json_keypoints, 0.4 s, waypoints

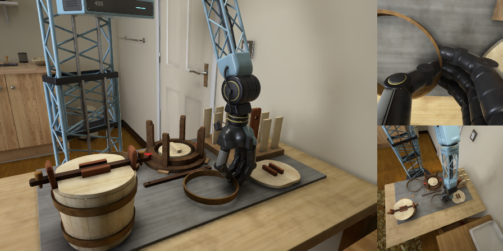R 785 -23 45, 0 0 -100, 36 93 0, 0, tips 0 -10 175, 30 7 177, 0 11 178, -30 5 177. Base. Camera 1130 -681 471, -59 73 -34, 77 63 3
{"arm": {"points": [784.7, -23.1, 165.5, 781.0, -32.2, 45.5, 788.3, -13.5, 45.5], "thumb": [0.0, -10.3, 174.6], "index": [30.3, 6.8, 176.6], "middle": [0.0, 11.1, 178.1], "ring": [-30.3, 5.4, 176.6]}, "base": [0.0, 0.0, 0.000]}

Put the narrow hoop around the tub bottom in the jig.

{"arm": {"points": [773.5, -18.1, 241.8, 769.9, -27.2, 121.8, 777.0, -8.5, 121.9], "thumb": [0.0, 4.4, 167.5], "index": [30.3, 1.0, 174.3], "middle": [0.0, -0.3, 173.9], "ring": [-30.3, -0.5, 173.8]}, "base": [0.0, -0.2, 0.000]}
